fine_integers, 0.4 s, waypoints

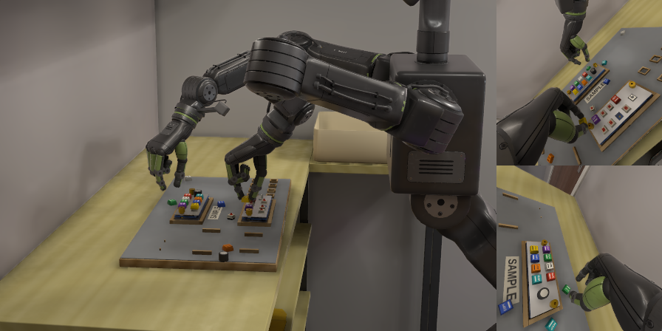R 580 -54 68, -1 1 -100, 65 76 0, 11, tips 16 28 125, 15 66 125, 7 43 74, -10 40 66, -21 39 59. L 393 60 84, 1 0 -100, -98 18 0, 3, tips 15 -33 124, 16 -58 126, 7 -44 65, -10 -42 58, -22 -42 52. Base. Camera 174 1693 581, 13 -96 -26, -99 -13 0
58022,-5396,6787,-10759,-29378,-145,1129,1558,2816,12469,1542,6565,12540,668,4325,7401,-965,3994,6599,-2119,3922,5928,39270,6016,8421,-20072,24083,-10,253,1529,-3343,12443,1574,-5761,12608,658,-4432,6483,-966,-4194,5751,-2179,-4172,5222,0,0,0

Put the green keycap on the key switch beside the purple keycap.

58773,-5908,5546,-10070,-29722,-82,1186,1609,2760,12468,1533,6588,12540,663,4346,7356,-967,3993,6602,-2100,3932,5930,36136,3930,7842,-22486,21881,-15,0,1620,-4302,12178,1707,-4837,12321,652,-4418,6479,-972,-4207,5742,-2150,-4176,5209,-1,-11,0
